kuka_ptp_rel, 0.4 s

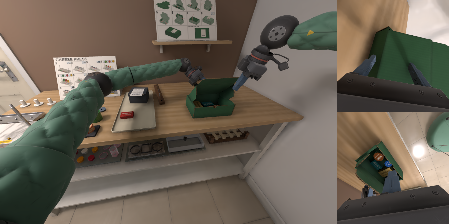R joints 133 52 -114 117 -65 71 -30, 679 -185 1041, 18 24 -95, -98 2 -18, 0. L joints 94 26 -88 78 142 -71 -11, 845 -81 951, -34 -73 -60, -68 -24 69, 90. Torso joints 461. Base. Camera 149 16 1238, 81 17 -57, 20 -98 0

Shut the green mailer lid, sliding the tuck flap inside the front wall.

R: PTP_REL {A1 -6.65, A2 -2.18, A3 6.54, A4 -6.86, A5 14.06, A6 10.39, A7 -33.76}
R: GRIP(4.4)
L: GRIP(89.7)
